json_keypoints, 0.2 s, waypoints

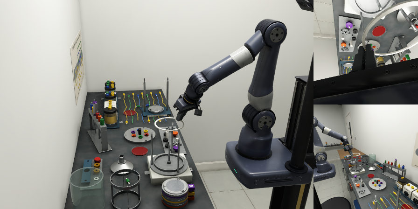R 395 -82 1115, 25 -41 -88, 86 51 0, 4. Base. Camera 674 1135 1713, -13 -91 -39, -99 14 0
{"arm": {"points": [365.5, -32.6, 1220.1, 384.8, -88.1, 1114.8, 405.1, -76.2, 1114.8]}, "base": [0.0, 0.0, 0.000]}

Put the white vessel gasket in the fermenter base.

{"arm": {"points": [366.7, -35.9, 1214.5, 385.2, -92.2, 1109.5, 405.5, -80.6, 1109.5]}, "base": [0.1, 0.1, 0.000]}
